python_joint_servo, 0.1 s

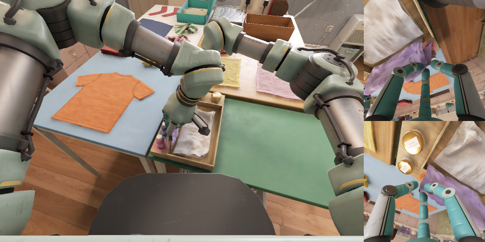R joints 87 20 -84 75 -115 88 46, 614 -32 127, 13 32 -94, -95 30 -3, 12, tips 0 -24 147, 8 3 146, -9 3 146. L joints 111 5 -110 110 -111 104 -130, 403 36 143, 10 33 -94, -96 29 0, 11, tips 0 24 146, 9 -5 147, -7 -1 145. Torso joints 326. Base. Head 0 52. Camera 102 -1 554, 62 0 -79, 0 -100 0
right.servo_j([1.521, 0.354, -1.472, 1.313, -2.014, 1.540, 0.795])
right.gripper.move(0.012)
right.move_thumb(0.000, -0.024, 0.147)
right.move_index(0.008, 0.003, 0.146)
right.move_middle(-0.009, 0.003, 0.146)
left.servo_j([1.940, 0.079, -1.927, 1.928, -1.935, 1.815, -2.266])
left.gripper.move(0.011)
left.move_thumb(0.000, 0.024, 0.146)
left.move_index(0.009, -0.005, 0.147)
left.move_middle(-0.007, -0.001, 0.145)
torso.move(0.326)
base.move(0.000, 0.000, 0.000)
head.move(0.001, 0.900)

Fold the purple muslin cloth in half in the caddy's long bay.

right.servo_j([1.508, 0.374, -1.474, 1.333, -2.018, 1.529, 0.798])
right.gripper.move(0.000)
right.move_index(0.004, 0.002, 0.144)
right.move_middle(-0.003, 0.002, 0.144)
left.servo_j([1.915, 0.049, -1.931, 1.912, -1.947, 1.806, -2.241])
left.gripper.move(0.000)
left.move_thumb(0.000, 0.024, 0.147)
left.move_index(0.003, -0.002, 0.144)
left.move_middle(-0.004, -0.002, 0.144)
